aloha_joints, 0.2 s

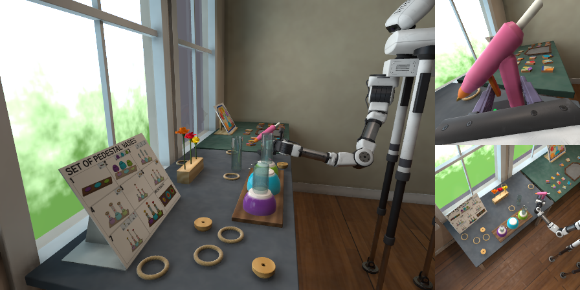R joints -81 32 66 88 -110 -65 -104, 793 119 882, 63 -77 -8, -78 -63 0, 52. Torso joints 680. Base. Camera 411 1588 1255, 43 -87 -26, -90 -44 0
[-1.407, 0.567, 1.151, 1.530, -1.918, -1.132, -1.814, 0.47, 0.680, 0.000, 0.000, 0.000]

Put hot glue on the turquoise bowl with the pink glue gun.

[-1.442, 0.617, 1.142, 1.596, -1.940, -1.134, -1.910, 0.46, 0.679, 0.000, 0.000, 0.000]
